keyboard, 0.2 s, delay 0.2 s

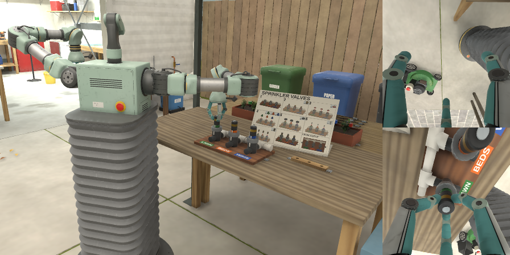R 149 502 1634, 0 100 0, -80 0 -60, 25, tips 0 -20 145, 17 9 146, -19 11 146. L -637 331 1808, 0 100 0, 97 0 -23, 142, tips 0 82 147, 71 -41 147, -71 -41 147. Base. Camera 644, 1 32 95, 100 -2 0

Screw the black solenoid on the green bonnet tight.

R> e24 x15 thumb 0 -2 1 index 3 2 3 middle -2 1 3
